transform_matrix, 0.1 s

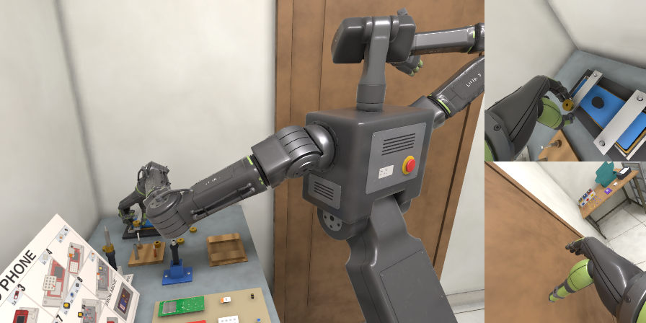R 215 -382 586, 82 -55 -14, -57 -80 -20, 96, tips 15 -12 123, 21 106 124, 4 106 125, -13 107 122, -28 104 102. L 529 518 61, 0 0 -100, -66 -75 0, 32, tips 15 -24 124, 23 -70 125, 6 -70 125, -10 -40 64, -21 -38 58. Base. Camera -447 625 578, 83 -46 -32, -49 -87 -2
right matrix: 0.003 -0.571 0.821 0.215 -0.249 -0.795 -0.553 -0.382 0.969 -0.203 -0.144 0.586; gripper: 0.096; thumb: 0.015 -0.012 0.123; index: 0.021 0.106 0.124; middle: 0.004 0.106 0.125; ring: -0.013 0.107 0.122; little: -0.028 0.104 0.102
left matrix: 0.750 -0.662 -0.004 0.529 -0.662 -0.750 0.002 0.518 -0.005 0.001 -1.000 0.061; gripper: 0.032; thumb: 0.015 -0.024 0.124; index: 0.023 -0.070 0.125; middle: 0.006 -0.070 0.125; ring: -0.010 -0.040 0.064; little: -0.021 -0.038 0.058
base: 0.000 0.000 0.000

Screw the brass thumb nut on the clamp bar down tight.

right matrix: 0.004 -0.571 0.821 0.216 -0.249 -0.795 -0.553 -0.383 0.969 -0.202 -0.146 0.586
left matrix: 0.964 -0.266 -0.006 0.530 -0.266 -0.964 0.008 0.518 -0.008 -0.006 -1.000 0.061; index: 0.023 -0.071 0.125; ring: -0.010 -0.040 0.066; little: -0.021 -0.039 0.060
